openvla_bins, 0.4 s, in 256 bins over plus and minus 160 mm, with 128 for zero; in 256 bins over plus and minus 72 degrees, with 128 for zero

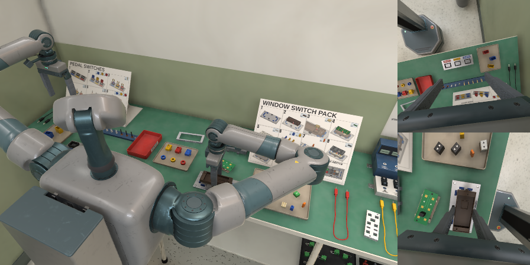R 75 193 1232, 3 77 64, -36 60 -71, 53. L -607 -162 1295, 3 77 64, -91 -25 34, 128. Base. Camera 992, -3 -77 -64

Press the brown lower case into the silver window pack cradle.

129 130 132 129 129 129 88 128 128 128 128 128 128 255 128 128 128
